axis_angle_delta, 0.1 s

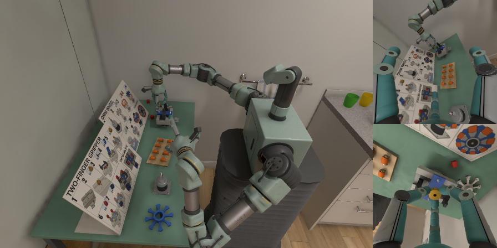R 581 -424 962, 0 0 -100, -8 -100 0, 20, tips 0 -18 146, 16 9 146, -15 8 146. L 416 33 1121, 23 -95 -23, -97 -20 -14, 142, tips 0 82 147, 71 -41 147, -71 -41 147. Base. Camera 360 703 1711, 3 -78 -62, -100 -6 3

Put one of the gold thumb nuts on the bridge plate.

right position: 0.7 -0.6 -1.8; rotation: 0.05 -0.13 -0.99 1.7; gripper: 0.5; thumb: 0.0 0.8 -0.4; index: -1.0 -0.6 -0.5; middle: 0.9 -0.6 -0.5
left position: 0.0 0.0 0.0
base: 0.0 0.0 0.0
